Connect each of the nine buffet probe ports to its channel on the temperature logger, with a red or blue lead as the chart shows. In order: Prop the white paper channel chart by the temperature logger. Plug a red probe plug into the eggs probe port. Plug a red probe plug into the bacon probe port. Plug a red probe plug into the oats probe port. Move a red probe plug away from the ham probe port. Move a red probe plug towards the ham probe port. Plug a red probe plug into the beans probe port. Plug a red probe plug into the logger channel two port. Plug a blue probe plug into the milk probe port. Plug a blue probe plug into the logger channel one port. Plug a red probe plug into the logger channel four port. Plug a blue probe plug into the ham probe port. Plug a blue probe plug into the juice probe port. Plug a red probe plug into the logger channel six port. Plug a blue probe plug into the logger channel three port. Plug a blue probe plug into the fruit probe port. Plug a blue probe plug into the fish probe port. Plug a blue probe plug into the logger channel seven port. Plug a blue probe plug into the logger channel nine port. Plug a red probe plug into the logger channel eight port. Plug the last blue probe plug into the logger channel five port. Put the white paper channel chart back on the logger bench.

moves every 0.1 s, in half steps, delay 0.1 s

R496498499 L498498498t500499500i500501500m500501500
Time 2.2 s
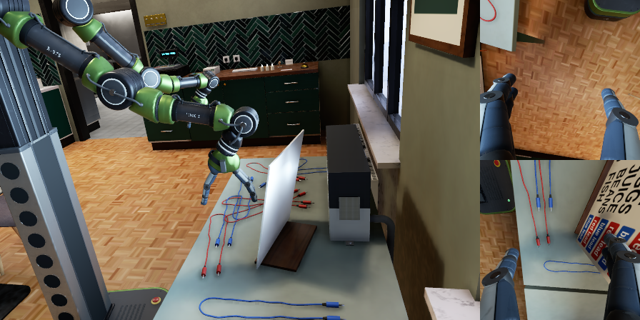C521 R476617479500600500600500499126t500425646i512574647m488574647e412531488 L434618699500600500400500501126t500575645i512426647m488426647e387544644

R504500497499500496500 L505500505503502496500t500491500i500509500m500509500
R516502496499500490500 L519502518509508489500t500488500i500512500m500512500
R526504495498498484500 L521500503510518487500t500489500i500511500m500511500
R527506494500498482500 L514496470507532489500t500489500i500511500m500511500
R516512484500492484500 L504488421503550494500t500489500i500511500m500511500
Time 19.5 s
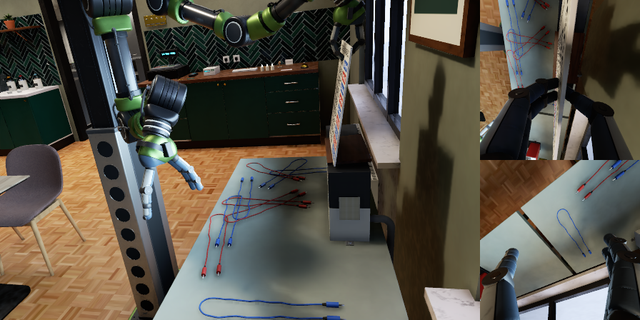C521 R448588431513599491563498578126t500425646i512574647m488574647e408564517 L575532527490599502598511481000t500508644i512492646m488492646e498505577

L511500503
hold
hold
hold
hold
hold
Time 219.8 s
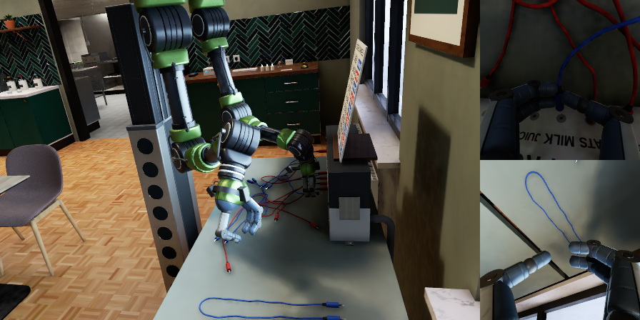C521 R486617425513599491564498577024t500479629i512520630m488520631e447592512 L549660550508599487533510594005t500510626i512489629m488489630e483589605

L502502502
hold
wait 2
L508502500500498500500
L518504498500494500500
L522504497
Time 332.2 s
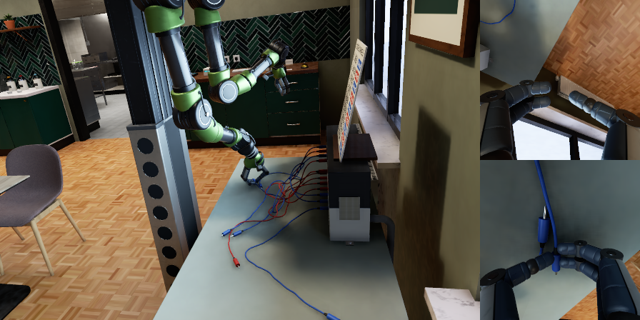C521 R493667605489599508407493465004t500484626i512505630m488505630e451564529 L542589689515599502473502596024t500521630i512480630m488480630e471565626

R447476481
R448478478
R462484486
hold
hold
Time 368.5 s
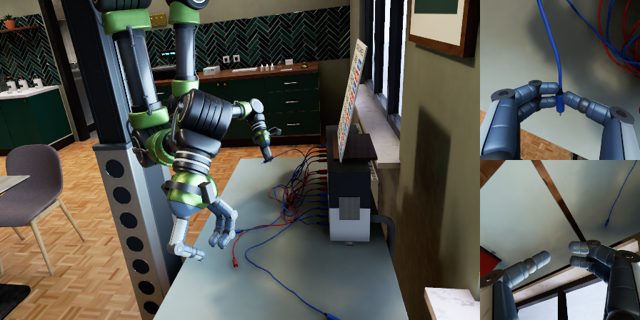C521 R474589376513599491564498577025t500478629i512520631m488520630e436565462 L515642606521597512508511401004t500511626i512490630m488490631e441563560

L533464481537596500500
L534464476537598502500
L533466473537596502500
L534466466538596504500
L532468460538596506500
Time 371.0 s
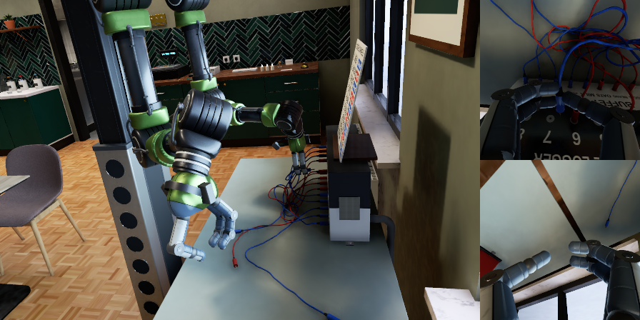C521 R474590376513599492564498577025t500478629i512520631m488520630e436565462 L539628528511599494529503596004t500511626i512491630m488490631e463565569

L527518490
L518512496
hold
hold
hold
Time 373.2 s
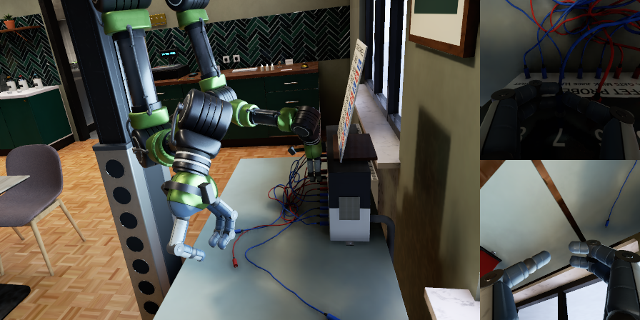C521 R474590376513599492564498577025t500478629i512520631m488520630e436565462 L549632524508599494532504595004t500511626i512491630m488490631e471563563

L529494492
L529492490
L525494493
hold
L519500494
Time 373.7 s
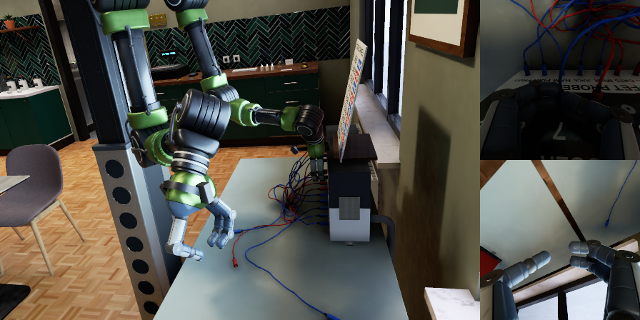C521 R474589376513599491564498577025t500478629i512520631m488520630e436565462 L552631523508600494532503595003t500510626i512491630m488490631e474563561

hold
L517502494
L510504498
L502506500
L495506503
L489508504
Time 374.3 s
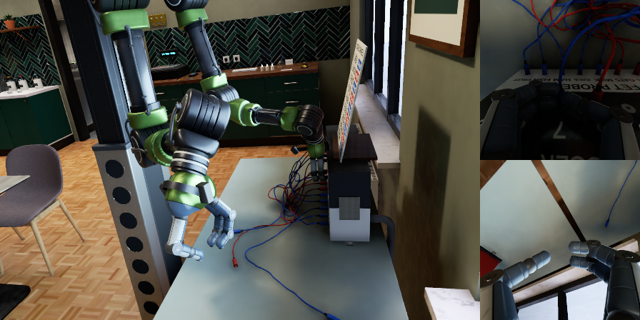C521 R474589376513599491564498577025t500478629i512520631m488520630e436565462 L552631523508599493532504595003t500510626i512491629m488491631e473563561

L487506505
L489506504
L491506504500500502500
hold
hold
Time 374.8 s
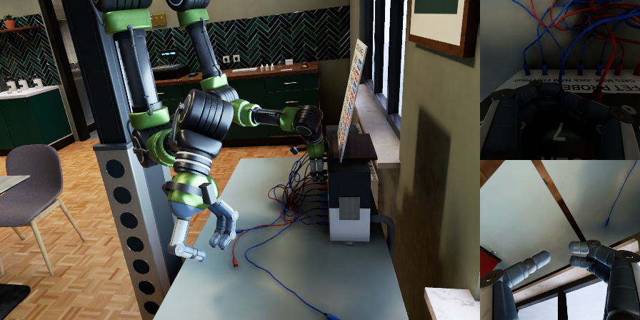C521 R475590376513599492564498577025t500478629i512520631m488520630e436565462 L551631523508599493532504595002t500510626i512491629m488491631e472563562

hold
L495504505t500489493i500510494m500512492
L499502504t500497499i500501498m500503497
Lt500507503i500492501m500493500
L499502504t500511504i500489501m500490500
Lt500512504i500489501m500490500
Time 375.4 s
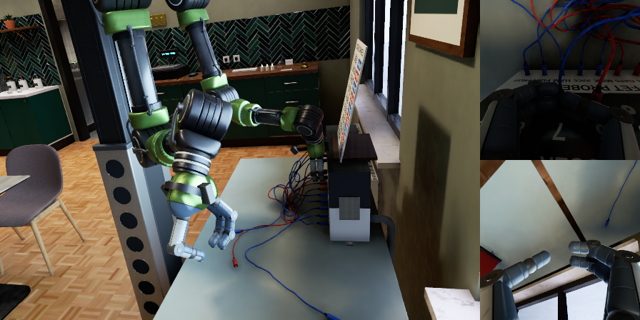C521 R474590376513599492564498577025t500478629i512520631m488520630e436565463 L551631524508599494531504595009t500513627i512487630m488487630e473563562

Lt500507502i500494501
Lt500502500i500498500m500498500
hold
hold
L488476502
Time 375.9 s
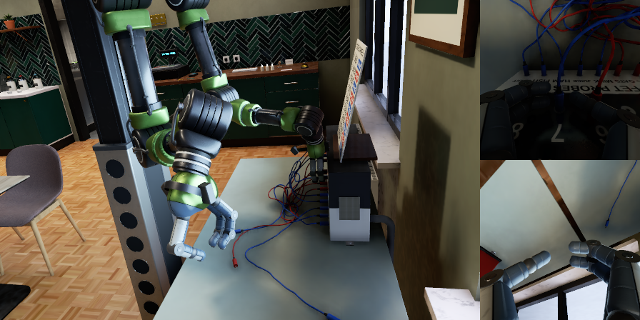C521 R474590376513599492564498577025t500478629i512520631m488520630e436565463 L551631524508600494532504595025t500522629i512479630m488479630e473563562

L477454507
L455444512497494497500
L435450514492484493500
L422472517485462485500
L419490515475440479500
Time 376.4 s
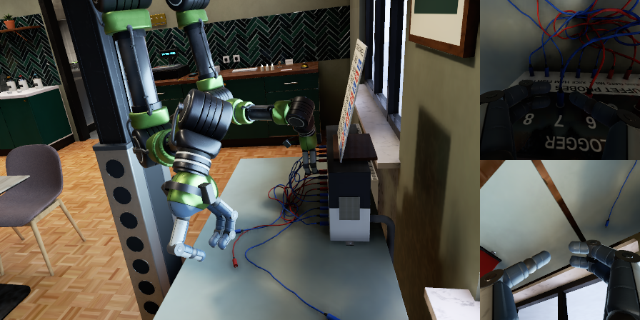C521 R475590376513599492564498577025t500478629i512520631m488520630e436565463 L544624525510599492527505596025t500522629i512479630m488480630e467564565

L421504513467422478500
L422510510461414482500
L426514508459410488500
L429516505458408493500
L433516502459406500500
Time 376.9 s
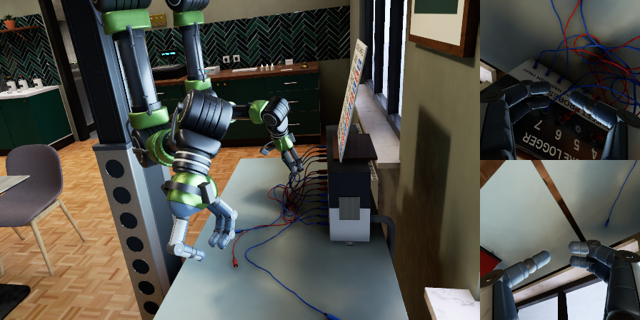C521 R474590376513599492564498577025t500478629i512520631m488520630e436565462 L530624526531593480476528593025t500522629i512479630m488480630e453565577

L434516498458406505500
L436516495459406511500
L438518495461406517500
L441520494462406522500
L445522491465406526500
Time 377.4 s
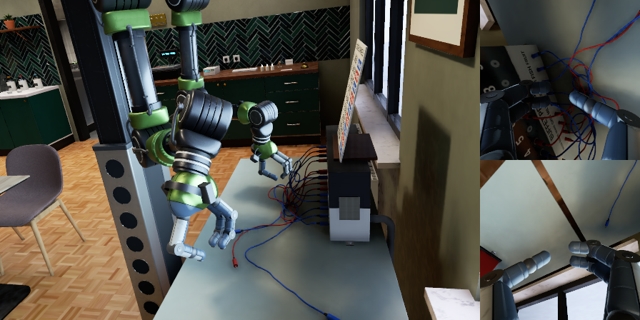C521 R474590376513599492564498577025t500478629i512520631m488520630e436565462 L517628525541589479426546549025t500522629i512479630m488480630e444564585

L447524489467406527500
L446526487469406529500
L446528487472406532500
L448528486476406534500
L450530486479406535500
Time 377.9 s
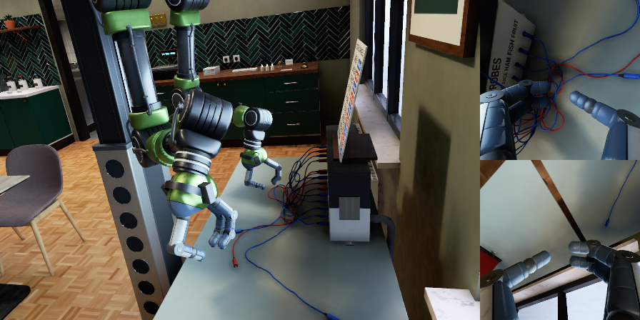C521 R474590376513599492564498577025t500478629i512520631m488520630e436565462 L507633523535592485407533483025t500522629i512479630m488480630e439562589

L450532484483406536500
L449536482487406537500
L449538482491404537500
L451540482495404536500
L451542482497404535500
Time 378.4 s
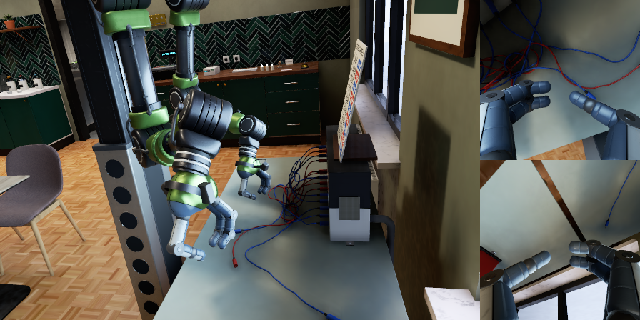C521 R474590376513599492564498577025t500478629i512520631m488520630e436565462 L497640519519598495434508425025t500522629i512479630m488480630e437561592

L451544482501404535500
L449546482506404536500
L451548482509408533500
L455550483510416529500
L467550487508438521500
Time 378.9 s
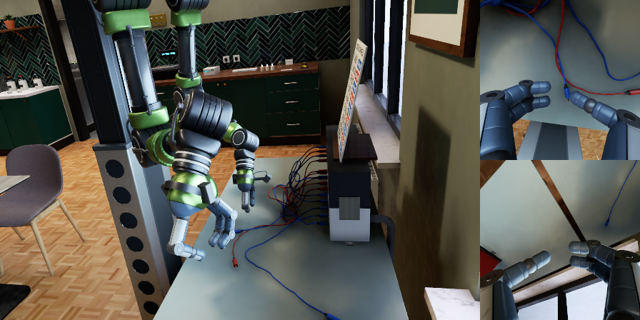C521 R474590376513599491564498577025t500478629i512520631m488520630e436565462 L487650516496600503493503400025t500522629i512479630m488480630e440562594

L478548492505460513500
L489536496504480507500
L494524499
L496512501500496502500
L497506503500498500500
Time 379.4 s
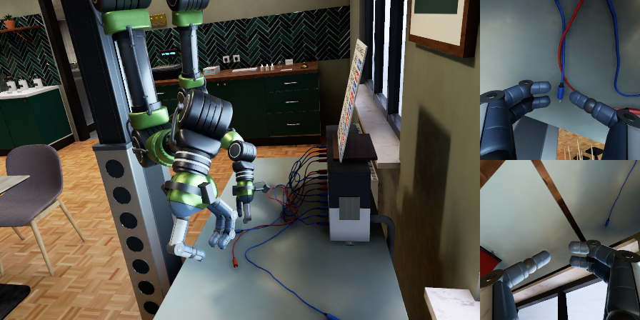C521 R474590376513599492564498577025t500478629i512520631m488520630e436565462 L483658514487599505516507401025t500522629i512479630m488480630e444563592

L498502500
hold
hold
hold
L482514502t500499500i500501500m500501500
L466528503500502500500t500493497i500505498m500505498
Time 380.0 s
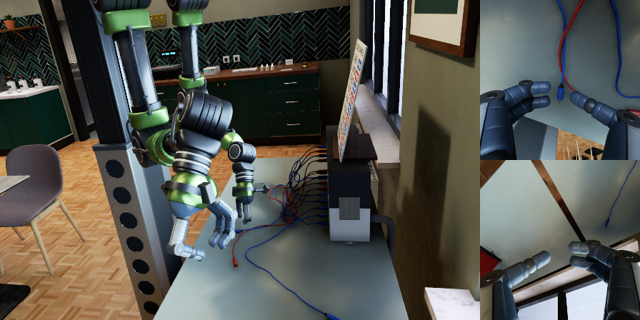C521 R474590376513599492564498577025t500478629i512520631m488520630e436565462 L482659514487599505516507402025t500521629i512480630m488480630e444563592

L460538504t500498500i500501500m500501500
L464540504t500493497i500506498m500506498
L476538503t500500502i500501501m500501501
L486534503t500497499i500503499m500503499
L495526505500504500500t500503502i500499501m500499501
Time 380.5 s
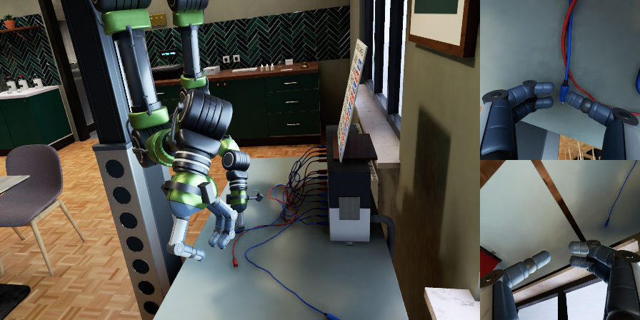C521 R474590376513599491564498577025t500478629i512520631m488520630e436565462 L476666515487599505515507401015t500516628i512484630m488484629e446563593

L498518509500508500500i500499501m500499501
L499512513500512500500
L498510519500514500500t500502502
L498508519500516500500
L497506517500514500500
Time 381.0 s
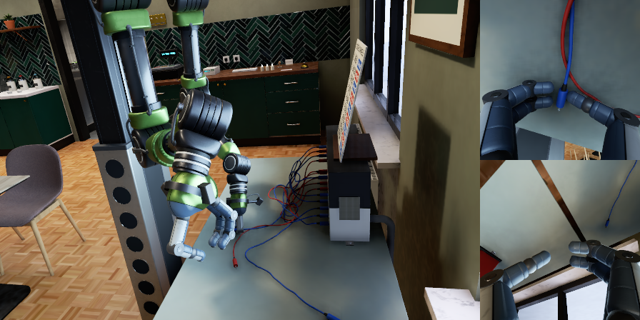C521 R474590376513599492564498577025t500478629i512520631m488520630e436565462 L476669516487599506509507401018t500518629i512483630m488484630e446563591

L495514515500510500500t500500501
L495520513
L494520511
hold
L495518513t500502503
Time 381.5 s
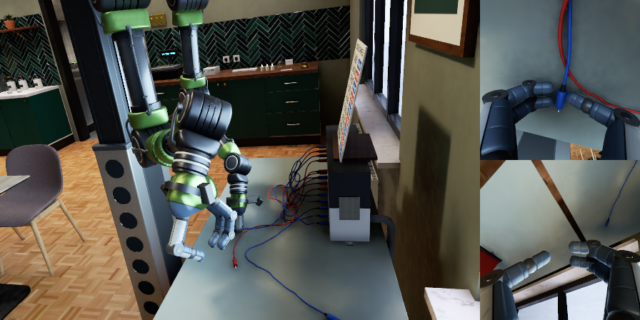C521 R474590376513599492564498577025t500478629i512520631m488520630e436565462 L476669517488599505504506400016t500517627i512483630m488484630e446563591

Lt500503504
hold
Lt500503505i500500501
Lt500498503i500504501m500505500
hold
Lt500503502i500504500m500505500
Li500504501m500499500
Li500504501m500499500
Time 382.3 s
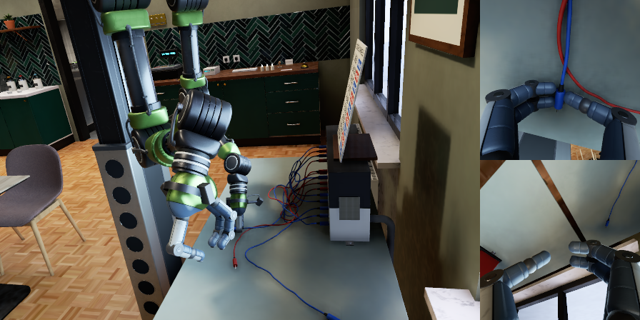C521 R474590376513599492564498577025t500478629i512520631m488520630e436565462 L476670517488599505504506400010t500514626i512487629m488487631e446563591

hold
Lt500504504i500498502
Lt500499501i500501500m500504498
Lt500494498i500505498m500509496
Lt500490495i500508496m500511494
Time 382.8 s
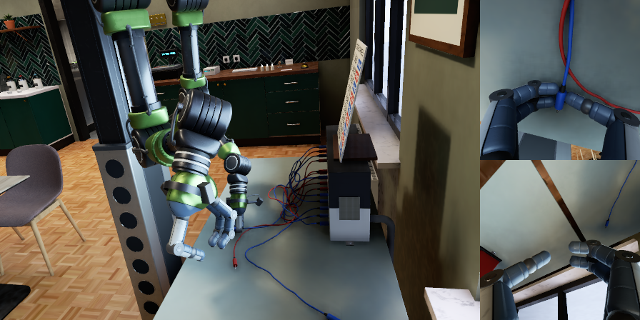C521 R474590376513599492564498577025t500478629i512520631m488520630e436565462 L476670517488599505504506400010t500515626i512490628m488487630e446563591

Lt500491496
Lt500492497i500507498
hold
hold
L495506507
L495504507
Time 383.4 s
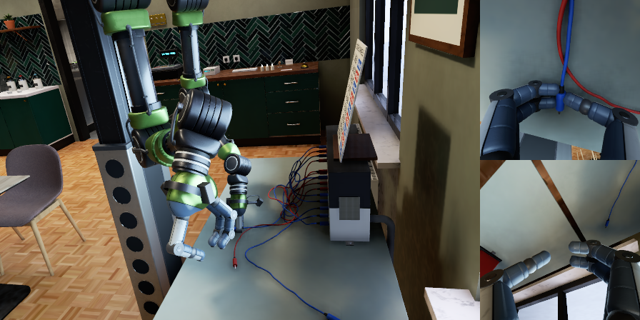C521 R474590376513599492564498577025t500478629i512520631m488520630e436565462 L476670518488599506504507400006t500513624i512491627m488490629e446563591

hold
hold
L495508505
L495512505
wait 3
L495510507488500501500
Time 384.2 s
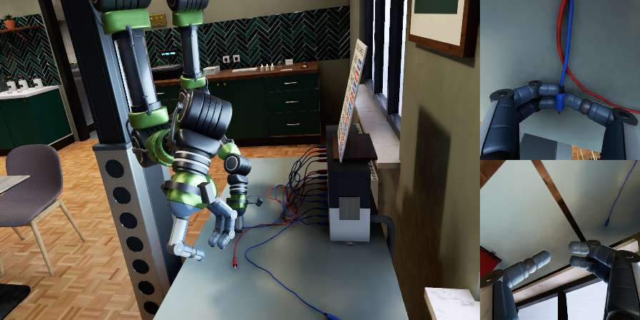C521 R474589376513599491564498577025t500478629i512520631m488520630e436565462 L476670518488599506504507400005t500513624i512491627m488490629e446563591

L495506507476498501500
L495506507476498501500
hold
hold
hold
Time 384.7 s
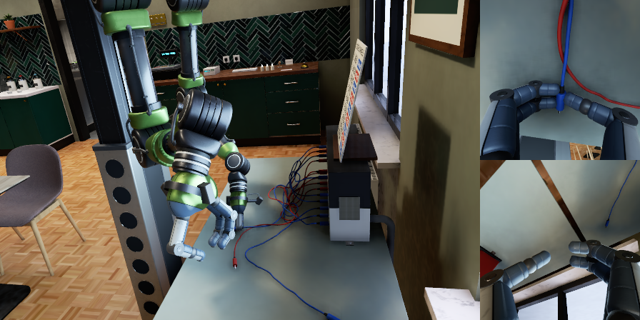C521 R474590376513599492564498577025t500478629i512520631m488520630e436565462 L476670518488599495504496400006t500513625i512491627m488490629e443562593

hold
hold
L497508505511506502500t500494498i500505500m500507497
L497508503519512502500t500498499i500502500m500502499
L498508502519512502500t500501500i500499500m500499500
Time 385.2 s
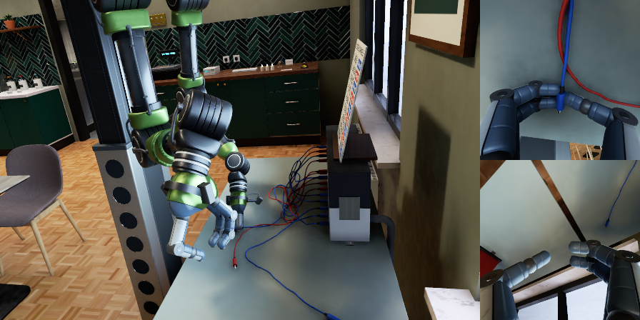C521 R474590376513599492564498577025t500478629i512520631m488520630e436565462 L476670518488599496504496400006t500513625i512491627m488490629e443562593

L498508502t500502500i500498500m500498500
Li500498500m500498500
hold
hold
Li500499501
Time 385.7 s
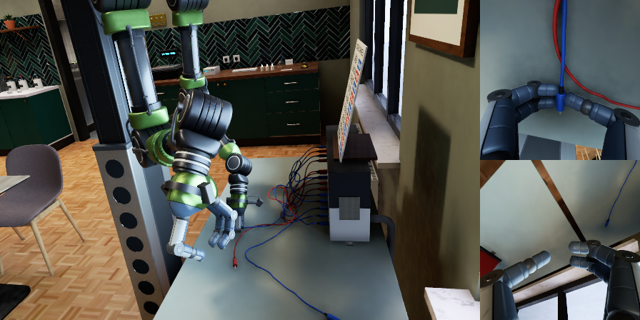C521 R474590376513599492564498577025t500478629i512520631m488520630e436565462 L476670518488599504498504400008t500514624i512490626m488488629e445563591

Lt500502502
Lt500503502i500498502m500499501
Lm500498501
hold
Lt500502504i500498503m500502500
Lt500497501i500502501m500506498
Lt500492497i500506499m500510495
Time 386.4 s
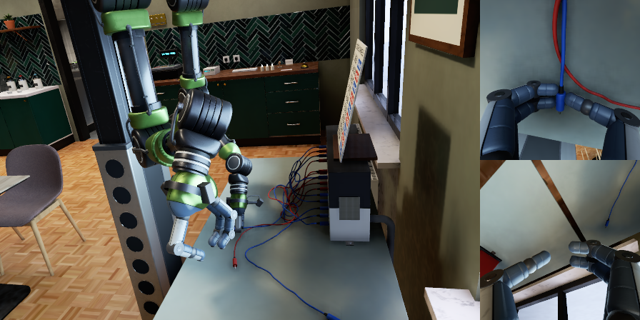C521 R474589376513599491564498577025t500478629i512520631m488520630e436565462 L476670518488599504498504400009t500514624i512489627m488488629e445563591

Lm500508496
Lt500492497i500507498m500508496
hold
Lm500508497
Lt500492497i500508498
hold
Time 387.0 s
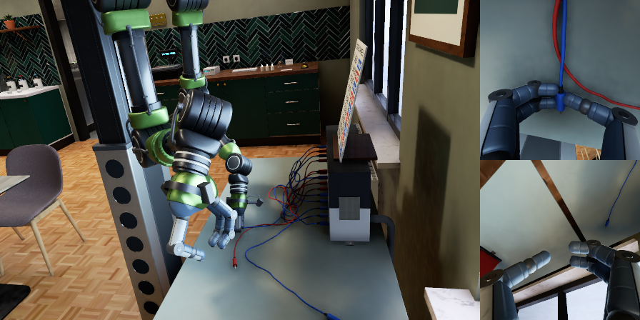C521 R474590376513599492564498577025t500478629i512520631m488520630e436565462 L476670518488599504499504400006t500512624i512490627m488490629e445563591

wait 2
L497504503
hold
L497502503t500491496i500509497m500509496
Li500508497m500510495
L497500503
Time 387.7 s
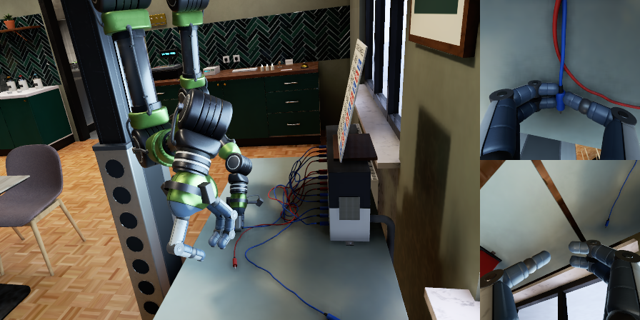C521 R474590376513599492564498577025t500478629i512520631m488520630e436565462 L476670518488599505498504400005t500512625i512490628m488490630e445563591

L497498503
L497496503
L498494502
L498490502t500494498i500506498m500508496
L500486502t500495498
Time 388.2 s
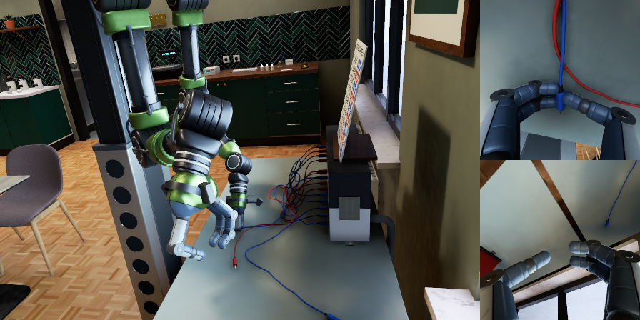C521 R474590376513599492564498577025t500478629i512520631m488520630e436565462 L476669518488599505498504400005t500512626i512490629m488490630e445563592

L498484502t500494498
L500488500i500506497
hold
hold
hold
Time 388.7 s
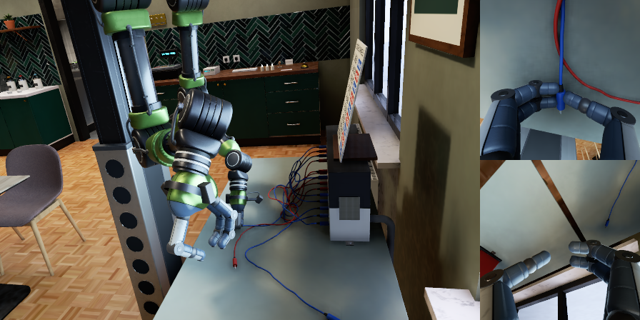C521 R474589376513599491564498577025t500478629i512520631m488520630e436565462 L476667518487599505498504400005t500513627i512491629m488490631e444563593

L505478505500510500500
L514454509500522500500
L533432520500542500500
L547420531500558498500
L559416539497572495500t500492496i500507496m500509495
L562418540494578489500t500491495i500508496m500510494
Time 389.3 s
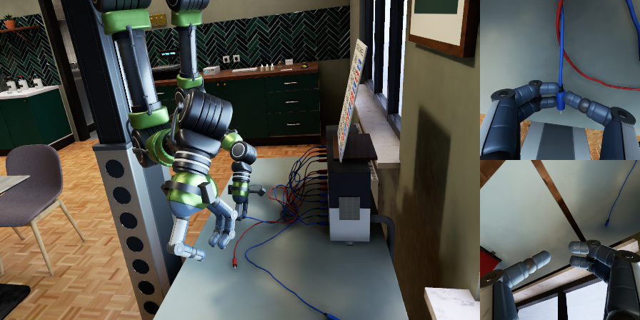C521 R474590376513599491564498577025t500478629i512520631m488520630e436565462 L480658520489599507480504402005t500513627i512491630m488490631e441562592

L557428537492582483500t500490494i500509495m500511494
L552442532494582481500t500489494i500510495
L544454525494582481500m500512494
L541462522496582480500m500512493
L537468519497584478500t500491495i500509495m500511494
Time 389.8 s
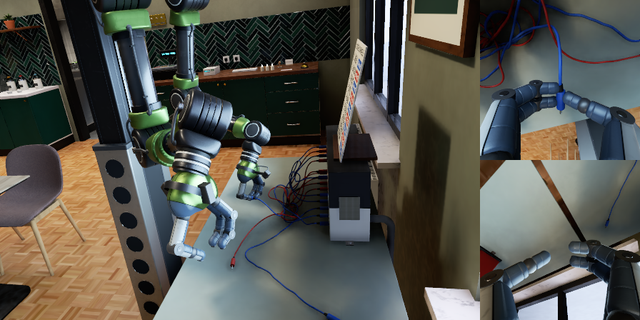C521 R474590376513599492564498577025t500478629i512520631m488520630e436565462 L492645527503600504432505427004t500512626i512491630m488490631e438562589

L536470517499582478500t500493497i500507496m500509495
L536470517501582477500
L536470517503582477500
L535472513505580476500
L532474507507580476500
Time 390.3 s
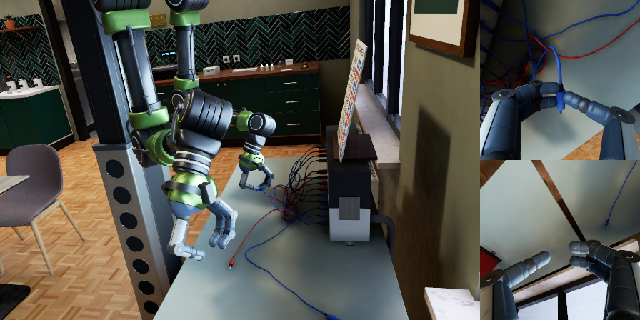C521 R474590376513599492564498577025t500478629i512520631m488520630e436565462 L501638531520598496404519481005t500513627i512491630m488491631e439563587

L531478502510580478500
L530480498511580477500
L527482494514580479500
L527484492516580480500
L527484492517578482500
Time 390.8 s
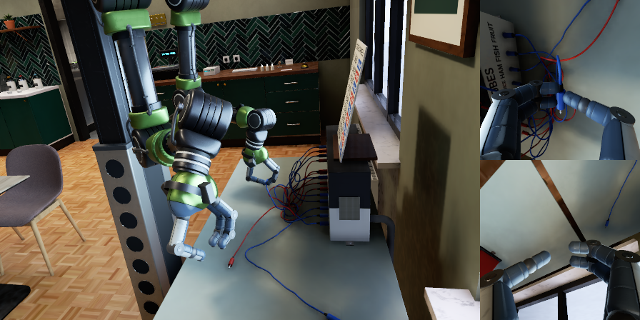C521 R474590376513599492564498577025t500478629i512520631m488520630e436565462 L507634531531595489411533531005t500513627i512491630m488491631e441563587

L529484490519578482500
L529484490519578484500
L530482486522580487500
L530482479524580489500
L534482468525580493500t500492496i500508496
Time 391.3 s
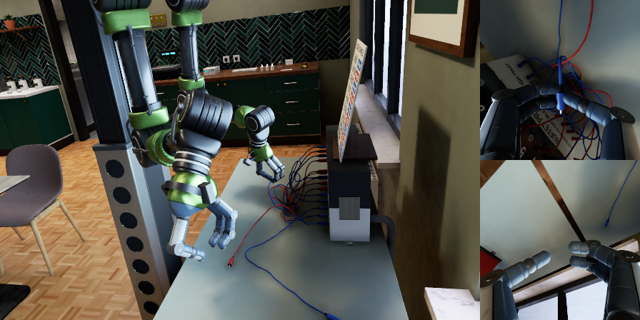C521 R474590376513599491564498577025t500478629i512520631m488520630e436565462 L514630528533593482449534580005t500513627i512491630m488491631e446564585

L538482455526580497500i500507496
L541482444527580500500i500508496
L547480433529580504500t500490495i500509495m500511494
L553482421530578508500t500489493i500510494m500512493
L559486414530566516500t500488493
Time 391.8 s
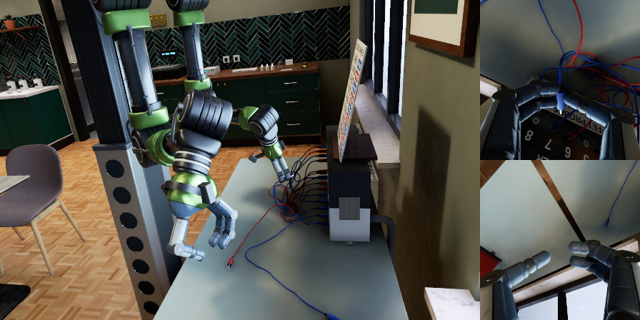C521 R474590376513599491564498577025t500478629i512520631m488520630e436565462 L521628519525595482496519598005t500512627i512491630m488491631e453565578

L563492411529550520500t500491495i500508495m500510494
L562502426520532518500t500492497i500507496m500509495
L556512445513518512500t500492496i500508496
L549520469t500490495i500509495m500511494
L541522483t500488493i500510494m500512493
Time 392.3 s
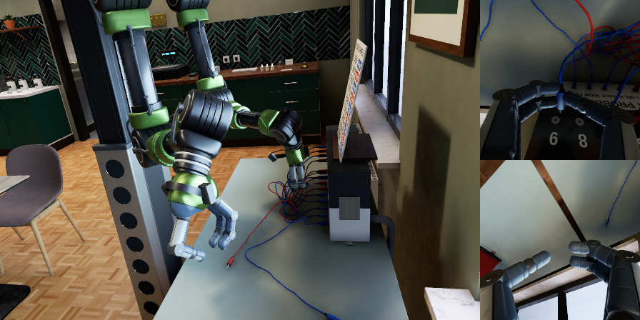C521 R475590376513599492564498577025t500478629i512520631m488520630e436565463 L535628502509599494529503596005t500512627i512491631m488491631e471562555

L529516494t500489494
L518510498t500492496i500508496m500510495
L508506500
Lm500510494
Li500508495
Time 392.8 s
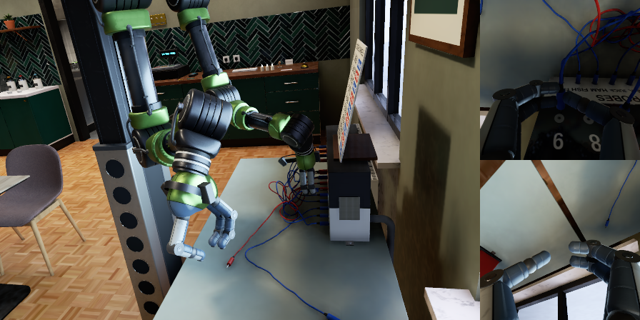C521 R474590376513599492564498577025t500478629i512520631m488520630e436565463 L539631501509599494529503596004t500512628i512491631m488491632e474561553

hold
hold
L508500498501502506500
L516500497502502512500
L522498495
L520498496502502508500
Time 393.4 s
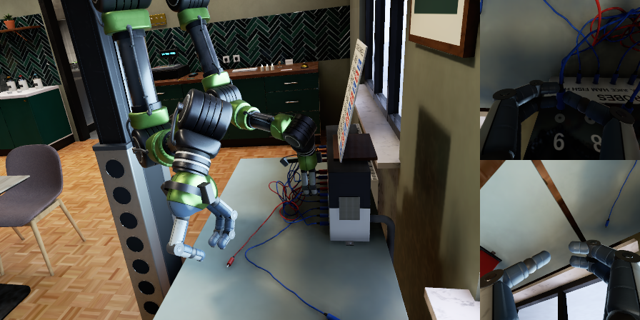C521 R474590376513599492564498577025t500478629i512520631m488520630e436565463 L541631500507600494530503595004t500512628i512491631m488491632e476560551

L522498495
L520498498
hold
L508498500t500491495m500511494
Lt500489494i500510494m500512493
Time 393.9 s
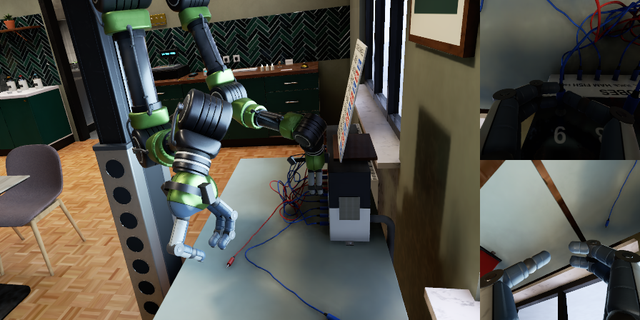C521 R474590376513599492564498577025t500478629i512520631m488520630e436565463 L545631499503600495530504595004t500512628i512491631m488491632e480558548

Lt500488493i500511493m500513492
Lt500488492
hold
L506498499t500486490i500513491m500516490
L514496497t500485490i500514491
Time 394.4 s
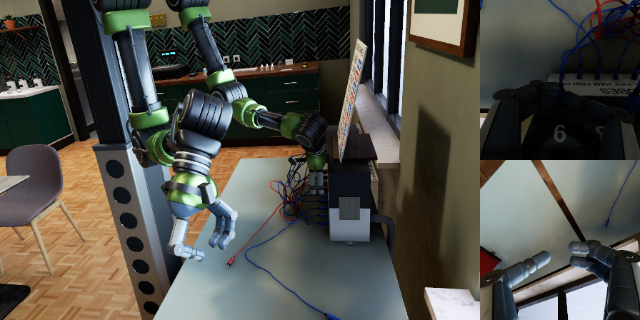C521 R474590376513599492564498577025t500478629i512520631m488520630e436565463 L545631499503600495530504595004t500512627i512491631m488491632e481558548

L521494493
L529494492
L531492491t500487492
L527492492
hold
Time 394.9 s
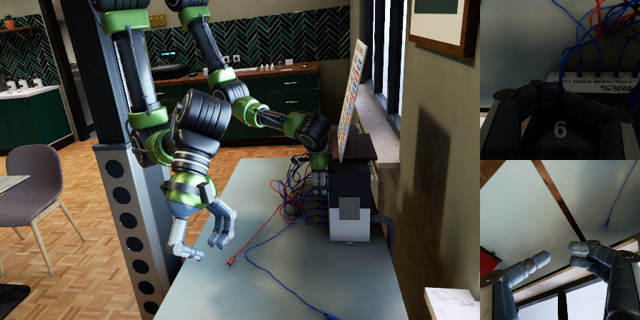C521 R474589376513599492564498577025t500478629i512520631m488520630e436565462 L547631499502600496530503595003t500511626i512491631m488491632e483557546

L525494491
L525496491
hold
L521498493
L512500498
L504502499
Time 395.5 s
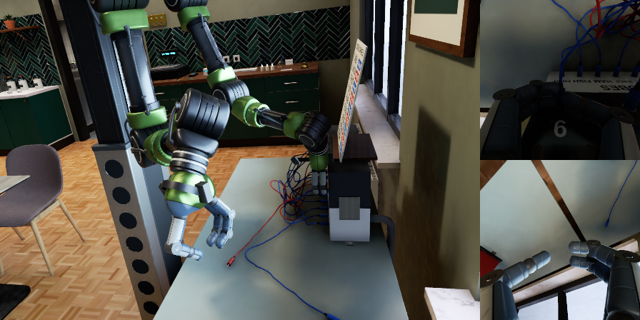C521 R473589376513599491564498577025t500478629i512520631m488520630e436565462 L547631499503600496531503595003t500511626i512491631m488491632e483556545

L497502503
L493504504
hold
hold
hold
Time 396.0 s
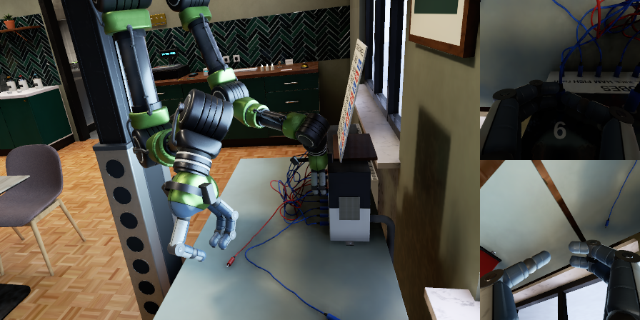C521 R475590376513599492564498577025t500478629i512520631m488520630e436565462 L547631499503600495530504595003t500511626i512491631m488491632e482557547

hold
L498502502t500488493i500512492m500514490
L501502504t500497498i500503496m500504495
Lt500507503i500493499m500493498
Lt500511504i500489500m500490499
Lt500511504i500489500m500490499
